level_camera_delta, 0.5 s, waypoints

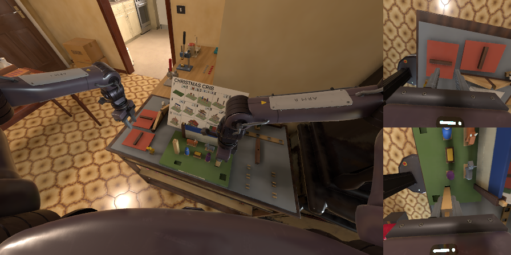R 129 535 246, 0 100 0, 33 0 94, 19. L -322 531 437, 1 100 0, 24 0 97, 36. Base. Head 4 52. Camera 674, 0 79 61, 100 0 0

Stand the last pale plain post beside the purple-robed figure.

R502502501500500500481 L500500500500500500500 B500500500
